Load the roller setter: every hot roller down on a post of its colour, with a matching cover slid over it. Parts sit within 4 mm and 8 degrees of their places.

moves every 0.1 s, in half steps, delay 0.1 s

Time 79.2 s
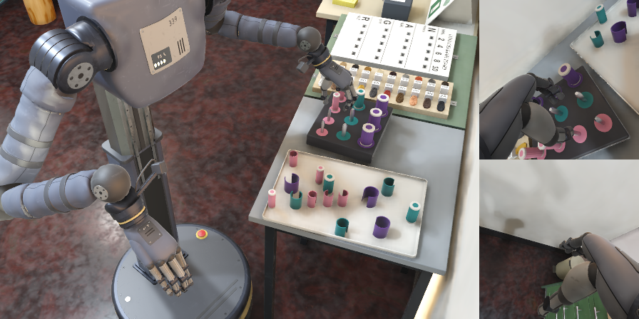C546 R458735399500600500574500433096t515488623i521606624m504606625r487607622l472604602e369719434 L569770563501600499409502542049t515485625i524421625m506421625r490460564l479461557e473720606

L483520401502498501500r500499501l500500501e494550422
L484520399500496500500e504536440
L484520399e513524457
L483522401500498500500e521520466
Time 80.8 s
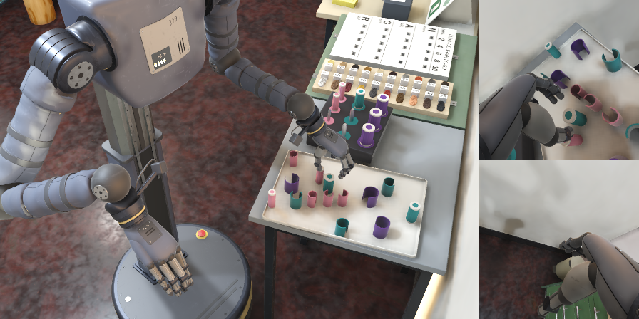C546 R458735399500600500574500433096t515488623i521606624m504606625r487607622l472604602e369719434 L559782507500600500407500537049t515485625i524421625m506421625r490460566l478461559e485736578

L500546503t500495500i500505500m500505500
L500536500t500495500i500505500m500505500
L498520499t500495500i500505500m500505500
L500506500t500495500i500504500m500505500
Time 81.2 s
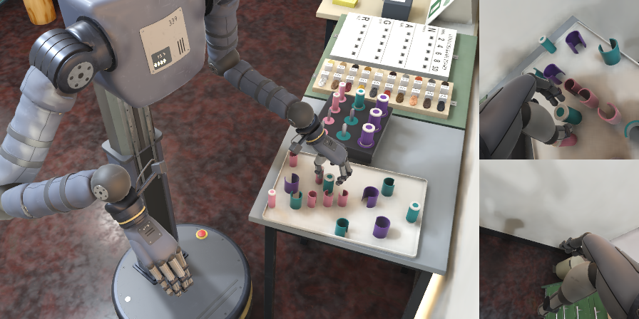C546 R458735399500600500574500433096t515488623i521606624m504606625r487607622l472604602e369719434 L559790507500600500407500537038t515480625i524427625m506427625r490460566l478461559e484736577

Lt500495500i500504500m501505500
Lt500495500i500504500m501505500
Lt500494500i500504500m500505500
Lt500494500i500504500m500506500
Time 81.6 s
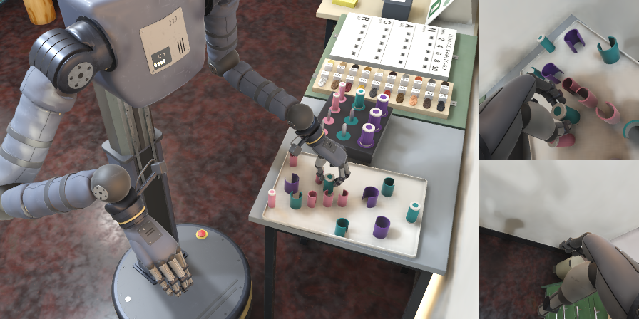C546 R458735399500600500574500433096t515488623i521606624m504606625r487607622l472604602e369719434 L559791507500600500407500537026t515474625i524433625m507433626r490460566l478461559e484736577

Lt500499499i500502500m500500499
L500498500t500494498m500503498
L500482500t501489497i499503499m500504498r500500497l501499498
L500462500t501486496i499505498m499506498
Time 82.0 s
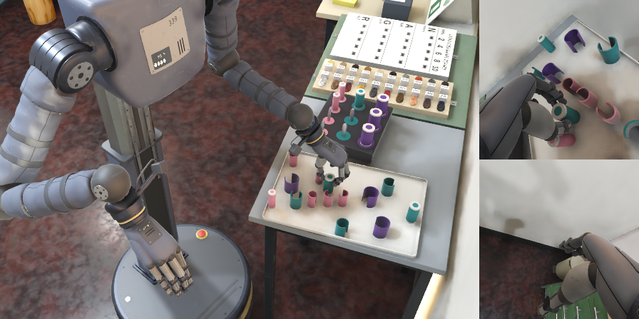C546 R458735399500600500574500433096t515488623i521606624m504606625r487607622l472604602e369719434 L559791507500600500407500537024t515473625i524434626m507435625r490460566l478461559e484736577

L501438506r500500497l501499497
L503420512t501488497m500507498r500500497
L513416533i499506499l500500498
L521424554r500500497l500500498
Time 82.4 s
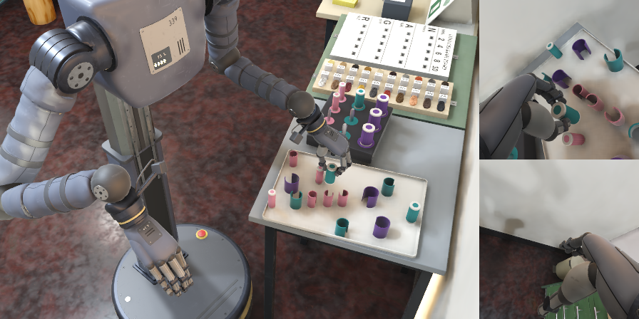C546 R458735399500600500574500433096t515488623i521606624m504606625r487607622l472604602e369719434 L560776509500600500407500537022t515471624i524434625m506435626r490460562l479460556e486735581

L529442573
L534462587t500489497r500500497l500499498
L536478594
L538488595r499499498l500499498
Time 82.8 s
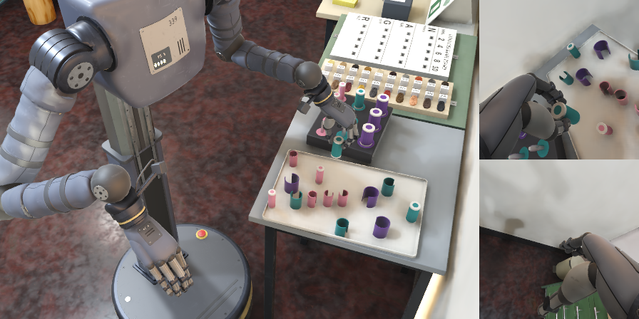C546 R458735399500600500574500433096t515488623i521606624m504606625r487607622l472604602e369719434 L565766523500600500407500537022t515471624i524434625m507435626r491460559l479460554e489730591

L538496595
L537502597
L538504598r500499499l500499499
L538502598
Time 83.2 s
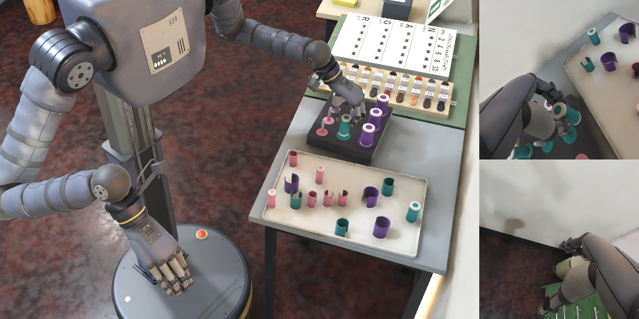C546 R458735399500600500574500433096t515488623i521606624m504606625r487607622l472604602e369719434 L573765544500600500407500537022t515471624i523434625m507435626r490459557l478459552e490721605

L537500597
L536500594r500499499
L531502577501498498500
L522502557
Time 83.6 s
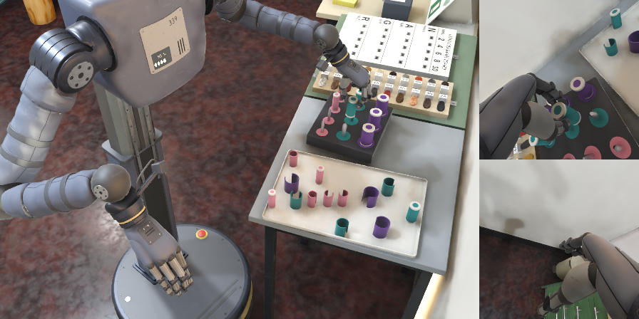C546 R458735399500600500574500433096t515488623i521606624m504606625r487607622l472604602e369719434 L582765565500600500407500537022t515471624i523434625m507435626r490458556l478458551e491712615

L511500529
hold
L500500500
hold
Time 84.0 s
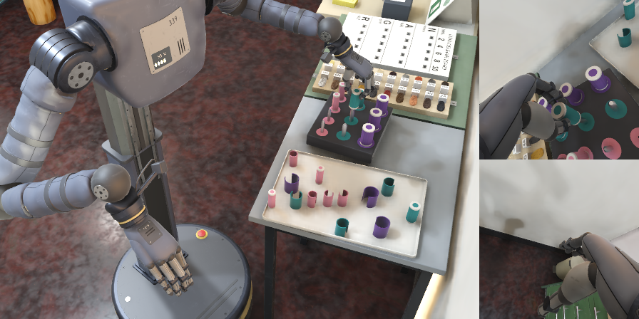C546 R458735399500600500574500433096t515488623i521606624m504606625r487607622l472604602e369719434 L585765572500600500407500537022t515471624i523434625m507435626r490458556l478458551e491709617

hold
L497506500496500499500
L496514502494500498500
L498518503
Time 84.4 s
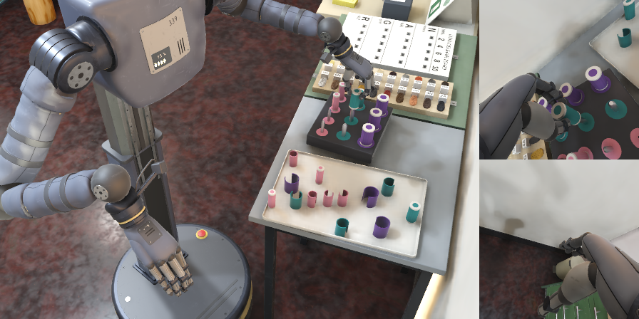C546 R458735399500600500574500433096t515488623i521606624m504606625r487607622l472604602e369719434 L584766572501600498407501536022t515471624i523434625m507435626r490458556l478458551e490709617

L497518500498500499500
L500522500
L500528500
L500536500
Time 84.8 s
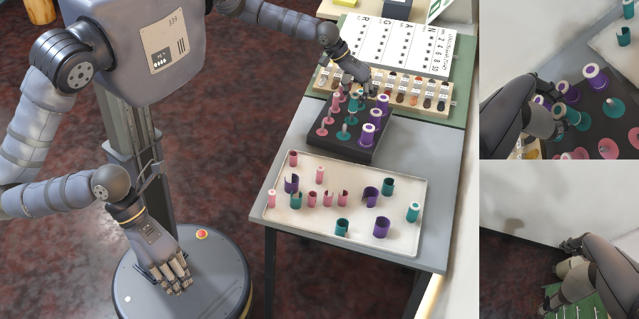C546 R458735399500600500574500433096t515488623i521606624m504606625r487607622l472604602e369719434 L584770573502600497407503536022t515471624i523434625m507435626r490458556l478458551e489710616

L500540500
L500538500
L500530500
L498518499
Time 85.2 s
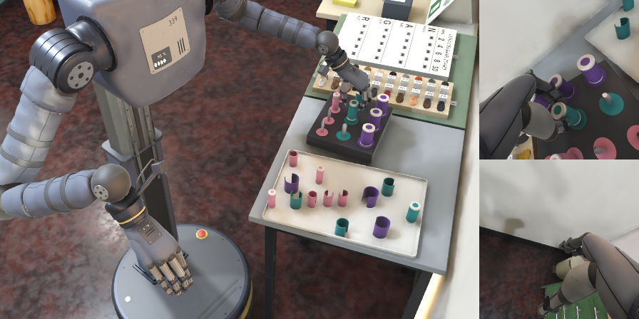C546 R458735399500600500574500433096t515488623i521606624m504606625r487607622l472604602e369719434 L584778573501600497407502536022t515471624i523434625m507435626r490458556l478458551e490713614

hold
hold
hold
L500500500499504502500t500494499i500503499m500503499
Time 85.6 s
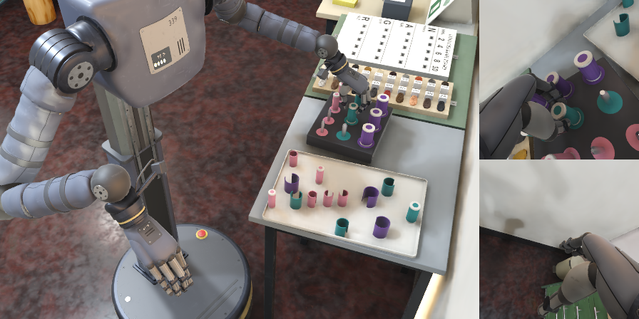C546 R458735399500600500574500433096t515488623i521606624m504606625r487607622l472604602e369719434 L584780572502600497407503536022t515472624i523435625m507435626r490458556l478458551e490714613

L500498500t501500500i500500501m500501500
L500498500500502500500t500501500i500498500m500498500
Lt500502500i500497500m500497500
L500496500t500503500i500496500m500496500
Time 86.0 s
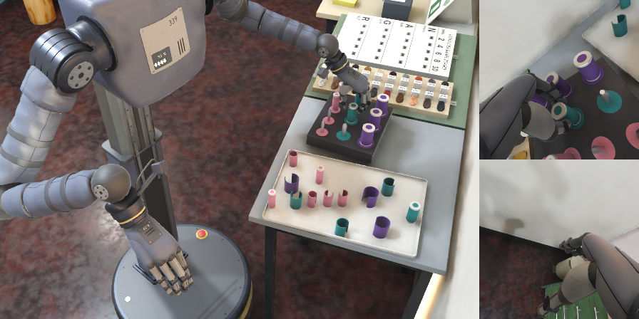C546 R458735399500600500574500433096t515488623i521606624m504606625r487607622l472604602e369719434 L584780572501600497408502538026t515474625i524433626m507433626r490458556l478458551e491713614

L500490500t500507500i500493500m500492500r500501502l500501501
L500472500t500507500i500494500r500503503l501502505
L496458495r500502506l500501503
L483458467r500501504l501502505
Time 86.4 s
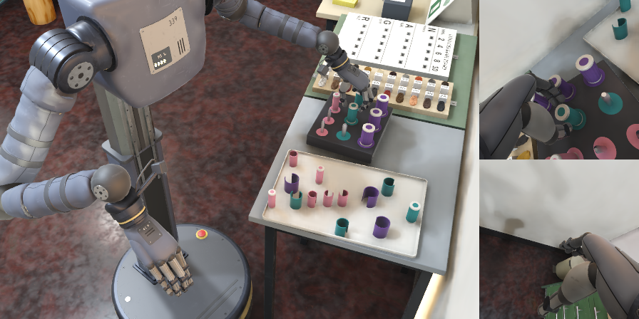C546 R458735399500600500574500433096t515488623i521606624m504606625r487607622l472604602e369719434 L584776572501600497408502538039t515480625i524426626m507426626r490460559l478459554e490712615

L466468436r500500503l500501504
L453490413502500501500r500500502l501501503
L448510404r500500502l500500502
L447522401502500501500r500500502
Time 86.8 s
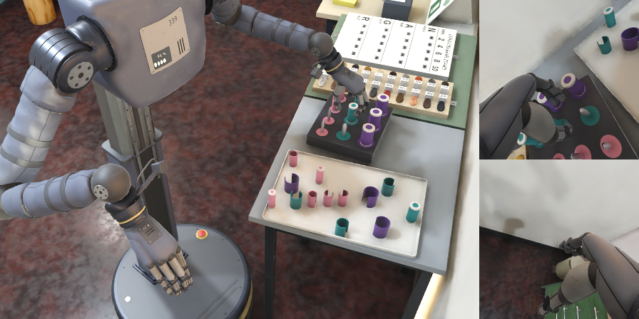C546 R458735399500600500574500433096t515488623i521606624m504606625r487607622l472604602e369719434 L575772555501600498408502538041t515481625i524425626m507425626r490460563l479461558e485718609

L447526401502498501500r500500502
L449526402r500500502
L446524403502500501500
L446524403
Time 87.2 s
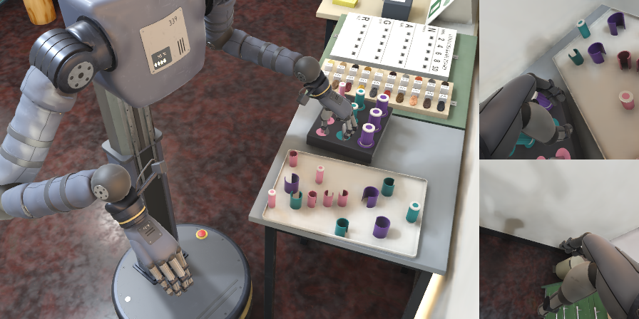C546 R458735399500600500574500433096t515488623i521606624m504606625r487607622l472604602e369719434 L563777534500600499407501537041t515481625i524425626m507425626r490460566l478461559e478728594

L449524405502500501500e480528441
L457520421e495518464
L470514444e506510482
L485508471500500500500e508504493
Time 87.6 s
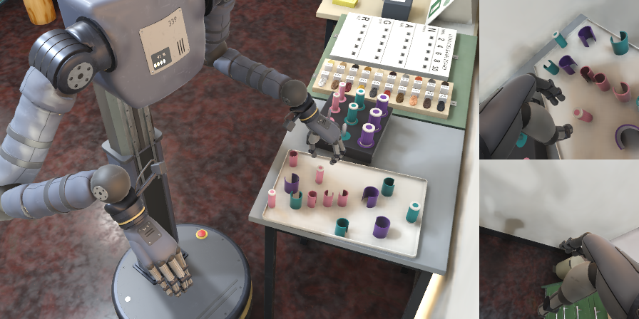C546 R458735399500600500574500433096t515488623i521606624m504606625r487607622l472604602e369719434 L554782517500600500407500537041t515481625i524425626m507425626r490460566l478461559e476733585

Le506500499
hold
hold
L499522502t500495500i500506500m500505500
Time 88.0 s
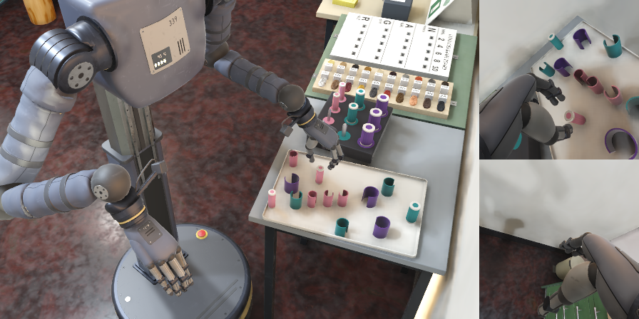C546 R458735399500600500574500433096t515488623i521606624m504606625r487607622l472604602e369719434 L554782516500600500407500537041t515481625i524425626m507425626r490460566l478461559e476733585

L499542502m500506500
L499546502t500495500i500507500m500506500e506498502
L500536500t500495500i500507500m500506500e511498506
L502520501t500495500i500507500m500506500e506500502
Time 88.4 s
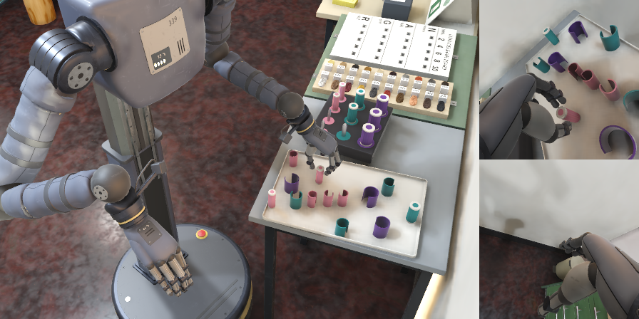C546 R458735399500600500574500433096t515488623i521606624m504606625r487607622l472604602e369719434 L553790516500600500407500537029t515476625i524433626m507431626r490460566l478461559e476733585

Lt500495500i500507500m500506500e500502500
Lt500495500i500507500m500506500
Lt500495500i500507500m500506500
Lt500500499i500502499m500507499
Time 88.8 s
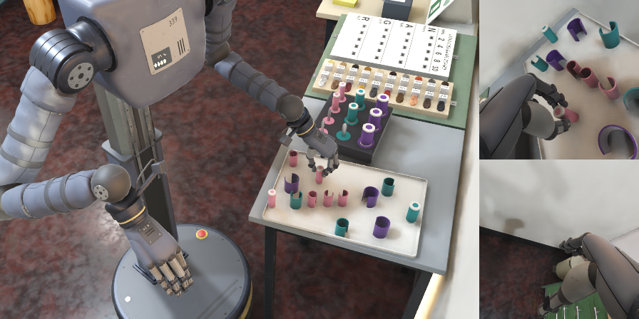C546 R458735399500600500574500433096t515488623i521606624m504606625r487607622l472604602e369719434 L553791516500600500407500537016t515471625i524440626m507439626r490460566l478461559e477733585

L500498500t500497499i499503499m500502499
L500484500t501492498i499505498m499502498
L500464500t501486497i499507498m499503498r500500497l501500498
L503440510t501488497i499506498
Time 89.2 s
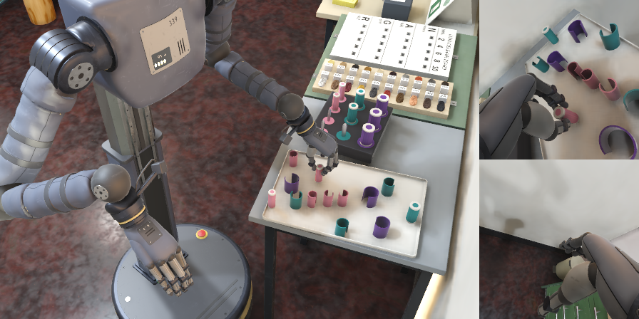C546 R458735399500600500574500433096t515488623i521606624m504606625r487607622l472604602e369719434 L553789516500600500407500537014t515471625i524442626m506441625r490460566l478461559e477733585

L506424522r500500497l501500497
L510428546i498507498r500500497
L515440569m500505498r500500497l500500498
L520456586t502488497i498508498r500500497l500500498
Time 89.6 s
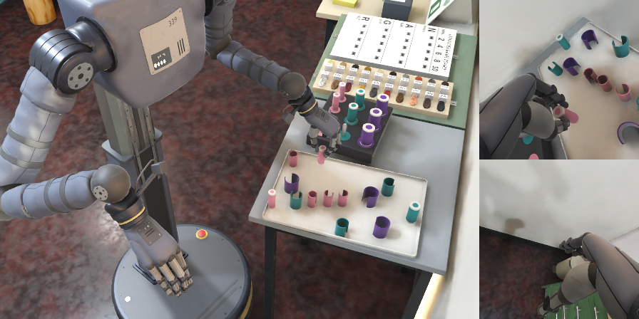C546 R458735399500600500574500433096t515488623i521606624m504606625r487607622l472604602e369719434 L555773526500600500407500537013t514470624i524442626m506441625r490460561l479460556e479728595

L520468591r500500497l500500498
L521478594l500499498
L521480594t502487497r500499498l500499498
L522480596i499508497m500505498l500499498e500434566
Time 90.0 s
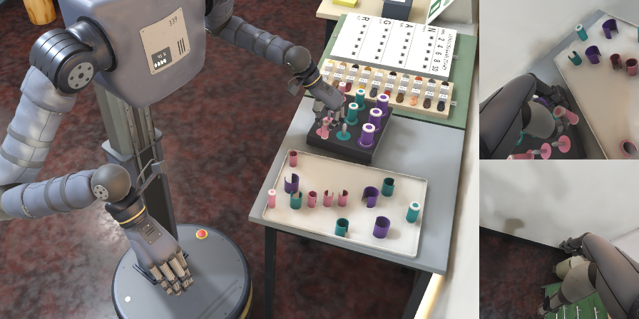C546 R458735399500600500574500433096t515488623i521606624m504606625r487607622l472604602e369719434 L560767546500600500407500537013t514470624i524442626m506441625r490460558l479460553e479717610

L522482596e499432560
L522484596r499499499l500499499e497434553
L522488593i498508497l500499499e496438545
L517500573
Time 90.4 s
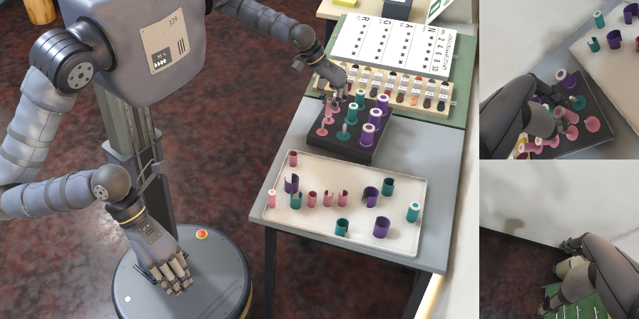C546 R458735399500600500574500433096t515488623i521606624m504606625r487607622l472604602e369719434 L565763566500600499407500537013t514470625i525443626m506441625r490459557l478458551e479702622

L511512551r500498499e491484508
L505512526503498500500
hold
hold
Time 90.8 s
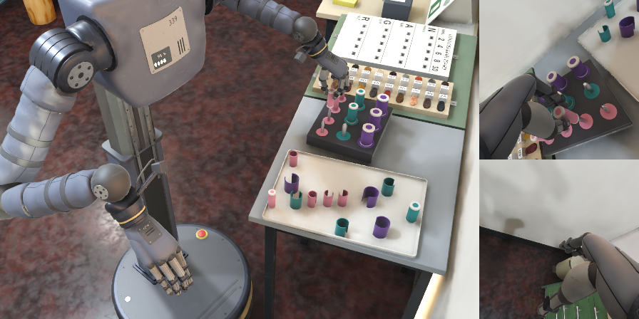C546 R458735399500600500574500433096t515488623i521606624m504606625r487607622l472604602e369719434 L566765573500600500407500537013t514470625i525443626m506441625r490457556l478458551e477700623

hold
hold
hold
L501506498494500501500
L503514500490500503500
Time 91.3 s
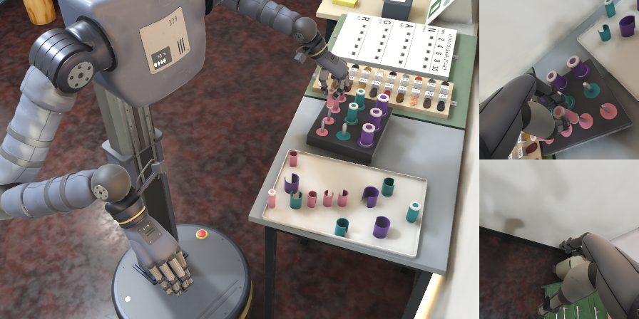C546 R458735399500600500574500433096t515488623i521606624m504606625r487607622l472604602e369719434 L566765573500600500407500537013t514470625i525443626m506441625r490457556l478458551e477701623

L502518501
L500520500
L500522500
L500528500
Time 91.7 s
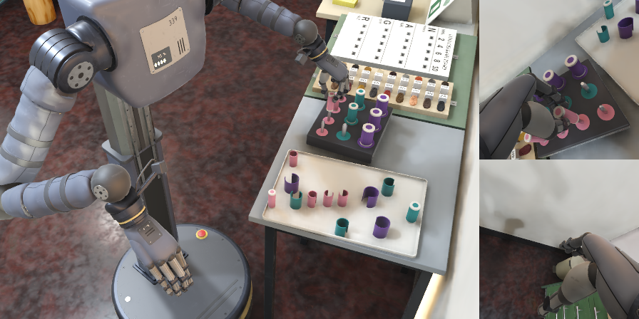C546 R458735399500600500574500433096t515488623i521606624m504606625r487607622l472604602e369719434 L567769573499600496407500537013t514470625i525443626m506441625r490457556l478458551e478701623

L500536500
L500540500
L500538500
L500530500
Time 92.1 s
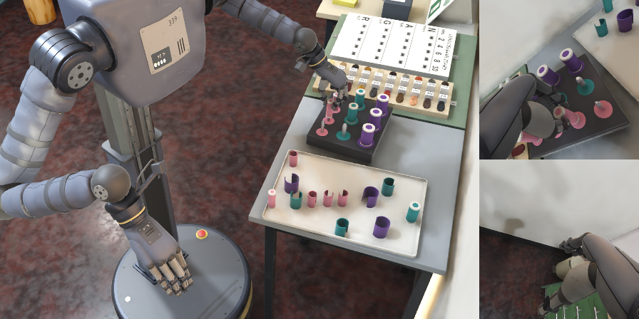C546 R458735399500600500574500433096t515488623i521606624m504606625r487607622l472604602e369719434 L567777573499600496407500537013t514470625i525443626m506441625r490457556l478458551e479705620

L500516500
hold
hold
L500500500500504500500t502490497i498506498m500504499
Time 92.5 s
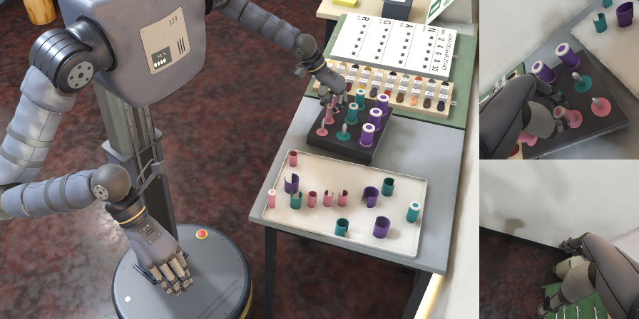C546 R458735399500600500574500433096t515488623i521606624m504606625r487607622l472604602e369719434 L567780573499600496407500537013t514470625i525443626m506441625r490457556l478458551e479706620

Lt501496499i499502499m500501499
L500498500t500501500i500499500m500499500
Lt500502500i500498500m500498500
L500496500t500503500i500497500m500497500
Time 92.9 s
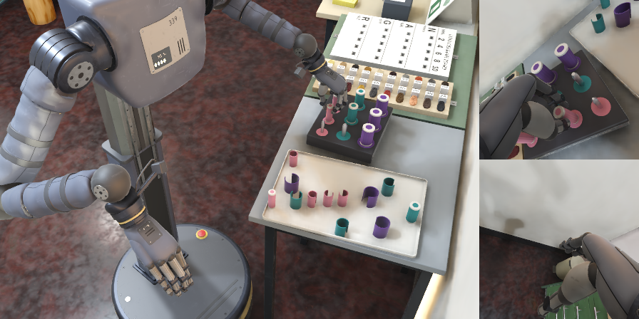C546 R458735399500600500574500433096t515488623i521606624m504606625r487607622l472604602e369719434 L567780573499600496408500538016t514472625i524441626m506440626r490457556l478458551e479705620

L500490500t500504500i500496500m500496500
L500474500500502500500t500510500i500486500m500488500r500500503l500502504
L496460495i500486500m500487500r500501504l500501503
L482456474t501505500i499490499r500502507l501502505
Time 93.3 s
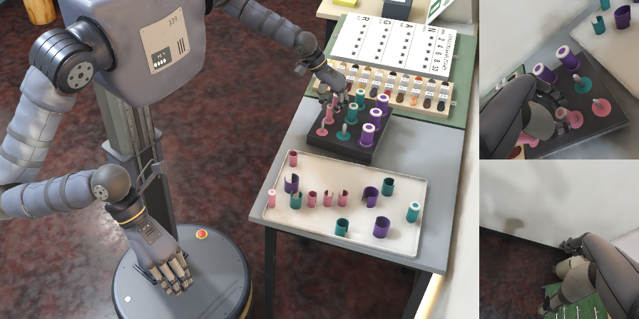C546 R458735399500600500574500433096t515488623i521606624m504606625r487607622l472604602e369719434 L567777573499600496408500539027t514477625i524435626m507434626r490457557l478459552e479703621

L466460446l500500503
L453480426500502500500r500499503l500500503
L448502414r500500502l500500502
L444514412501502498500r500500502
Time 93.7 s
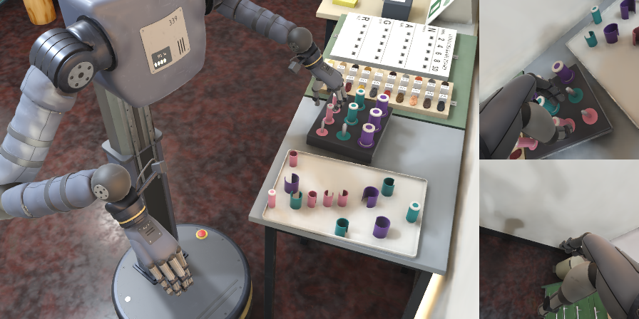C546 R458735399500600500574500433096t515488623i521606624m504606625r487607622l472604602e369719434 L559770560499600497408500540042t515482625i523425625m507425625r490459564l478460557e472709616

L446516410r500501502l501500501
L444516412502502501500l501500501
L444516412502504501500
L444516412l500501501e473534446
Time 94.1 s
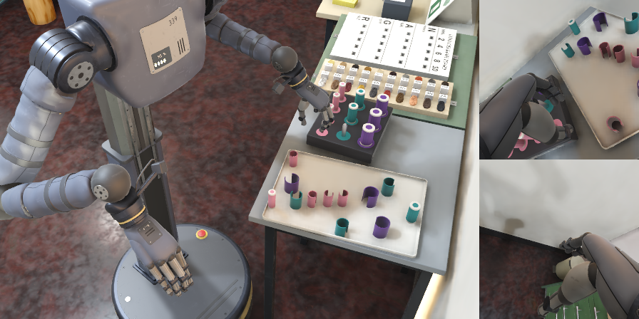C546 R458735399500600500574500433096t515488623i521606624m504606625r487607622l472604602e369719434 L547773541499600498409500541042t515482625i523425625m507425625r490459566l479460559e463719603

L446514410500502500500e496524466
L446516413500502500500e515518481
L446516413501502498500e514522475
L446516413e516526467
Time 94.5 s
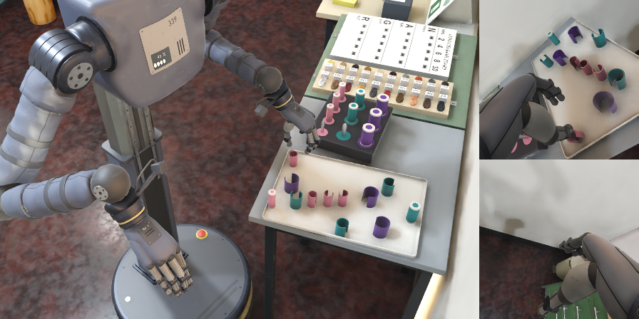C546 R458735399500600500574500433096t515488623i521606624m504606625r487607622l472604602e369719434 L536776524499600498409500542042t515482625i523425625m507425625r490460566l478461559e463723598

L444516412500502500500e527526468
L444516412502504501500e538528467
L446516416e544528463
L457512431500502500500e540524465
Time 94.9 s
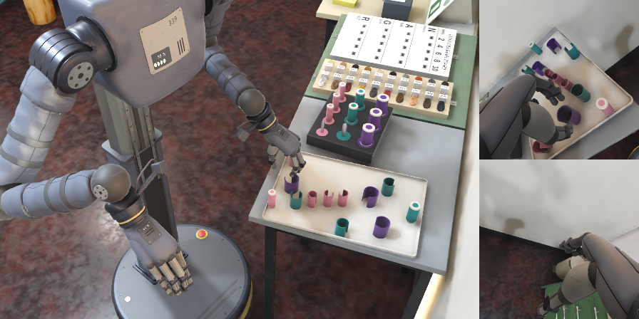C546 R458735399500600500574500433096t515488623i521606624m504606625r487607622l472604602e369719434 L523780503500600500410500544042t515482625i523425625m507425625r490460566l478461559e471731588

L468508450500502500500e529518472
L482506474e516510482
hold
L500500500
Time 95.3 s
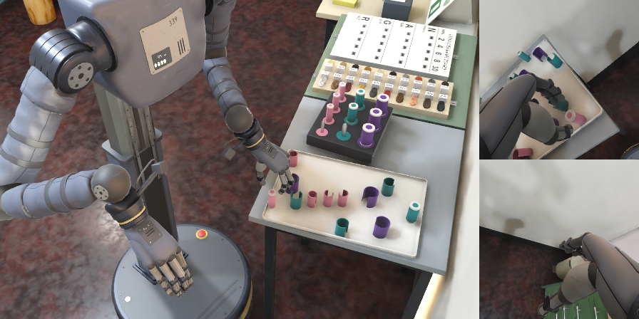C546 R458735399500600500574500433096t515488623i521606624m504606625r487607622l472604602e369719434 L517782494500600500411500545042t515482625i523425625m507425625r490460566l478461559e475733584

hold
L500504500t500494500i500504500m500505500
L500522503
L500540503t500494500i500505500m500505500
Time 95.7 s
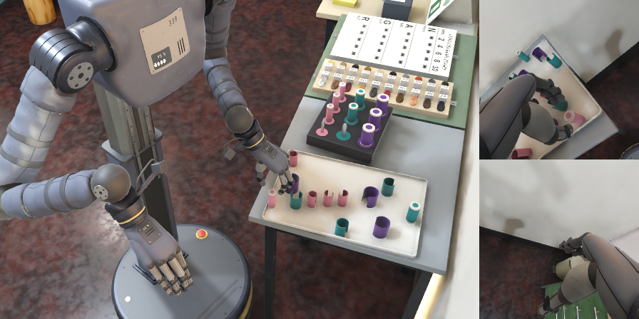C546 R458735399500600500574500433096t515488623i521606624m504606625r487607622l472604602e369719434 L517782494500600500411500545040t515481625i523426625m507426626r490460566l478461559e475733584

L500542500t500495500i500504500m500506500
L500534500t500495500i500504500m500505500
L500520500t500495500i500504500m500506500
Lt500494500i500504500m500506500
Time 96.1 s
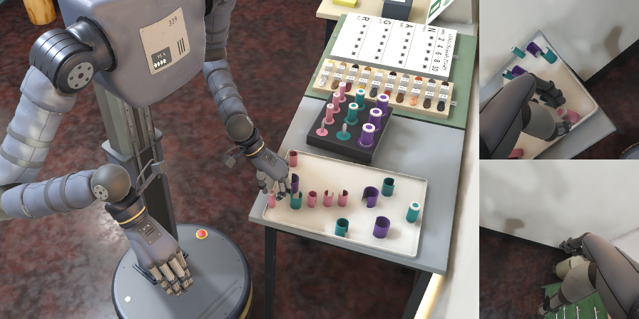C546 R458735399500600500574500433096t515488623i521606624m504606625r487607622l472604602e369719434 L517790494500600500411500545026t515473625i523432625m506434626r490460566l478461559e474733583

Lt500495500i500504500m500506500
Lt500494499i500505500m500506499
Lt499500499i500505500m500500499
L500496500i500505500
